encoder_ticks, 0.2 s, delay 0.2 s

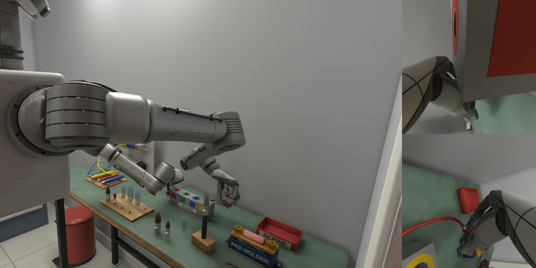R joints 79 30 -103 79 69 -101 116, 666 -236 85, -39 -31 -87, 56 -83 5, 2, tips 18 37 122, 19 63 124, 7 49 67, -11 47 60. L joints 56 24 -88 74 3 -82 57, 736 154 29, 23 72 -66, -97 26 -5, 2, tips 17 -36 122, 20 -61 123, 7 -49 67, -11 -47 60. Torso joints 809. Base. Camera -106 -650 567, 79 58 -22, 60 -79 6
2942,2391,871,2943,2834,897,3368,2,18,37,122,19,63,124,7,49,67,-11,47,60,2682,2318,1048,2884,2081,1115,2696,2,17,-36,122,20,-61,123,7,-49,67,-11,-47,60,809,0,0,2048

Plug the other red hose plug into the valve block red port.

2982,2444,862,3068,2790,910,3327,0,17,47,119,22,50,117,7,49,67,-11,47,60,2722,2390,1062,3046,2098,1071,2640,0,19,-53,115,22,-48,117,7,-49,66,-11,-46,60,809,0,0,2048
